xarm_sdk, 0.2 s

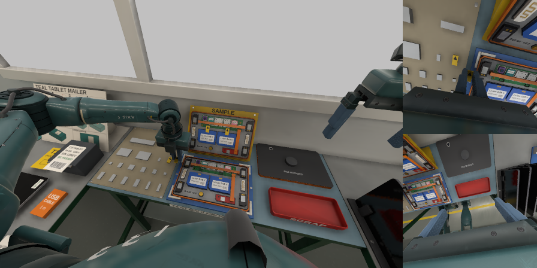R 386 -255 1058, 0 0 -100, 0 -100 0, 110. L 440 184 806, 1 0 -100, 0 -100 0, 13. Base. Head 12 43. Camera 110 17 1266, 71 15 -69, 21 -98 0
right.set_servo_cartesian([386.4, -255.3, 1058.4, -180.0, -0.1, 0.0])
right.set_gripper_position(850)
left.set_servo_cartesian([439.7, 183.6, 806.3, -179.9, -0.4, 0.0])
left.set_gripper_position(100)
base.move(0.0, 0.0, 0.0)
head.move(12.0, 43.4)

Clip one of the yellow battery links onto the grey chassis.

left.set_servo_cartesian([429.0, 128.2, 805.3, -180.1, -0.4, 0.0])
left.set_gripper_position(62)
base.move(-0.1, 0.0, 0.0)
